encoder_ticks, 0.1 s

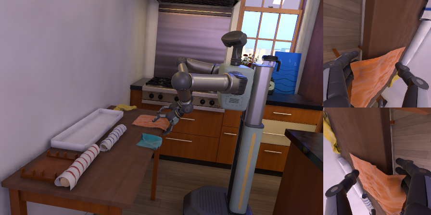R joints 103 12 -129 129 -68 -57 32, 497 -73 11, 72 10 -69, -70 11 -71, 87, tips 0 -53 145, 23 52 147, 0 52 147, -23 52 147. L joints 96 36 -124 134 -54 -64 0, 496 126 13, 73 -12 -68, 69 11 72, 87, tips 0 54 145, 23 -51 147, 0 -51 147, -23 -51 147. Torso joints 685. Base. Camera 324 1575 545, 11 -96 -27, -99 -14 8
3218,2186,578,3521,1274,1403,2410,87,0,-53,145,23,52,147,0,52,147,-23,52,147,3136,2453,639,3576,1434,1316,2043,87,0,54,145,23,-51,147,0,-51,147,-23,-51,147,685,0,0,2048

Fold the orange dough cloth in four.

3228,2183,587,3532,1253,1413,2431,88,0,-53,145,23,52,147,0,52,147,-23,51,147,3140,2447,656,3586,1377,1323,2095,88,0,54,145,23,-51,147,0,-51,147,-23,-51,147,685,0,0,2048
